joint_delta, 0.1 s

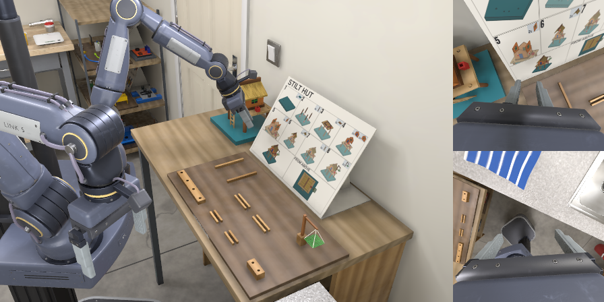R joints 23 -12 2 96 -18 88 9, 290 -403 303, 0 0 -100, -50 -87 0, 110. L joints 16 15 3 106 -30 29 7, 513 346 149, 47 4 -88, 6 -100 -2, 32. Torso joints 574. Base. Camera 511 -907 827, -5 84 -54, 100 6 0

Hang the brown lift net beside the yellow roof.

R500500500498500502500500 L479534552483474520509500 T499 B500500500
